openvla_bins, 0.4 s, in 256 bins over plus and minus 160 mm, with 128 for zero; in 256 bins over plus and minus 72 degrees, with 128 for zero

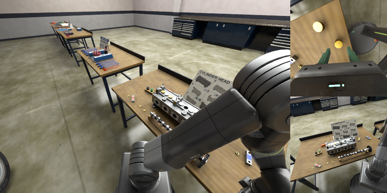R 417 436 457, -1 75 66, -91 27 -31, 55. Base. Camera 703, 0 -76 -66

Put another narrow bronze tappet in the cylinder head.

129 134 130 128 129 128 128 128 128 128
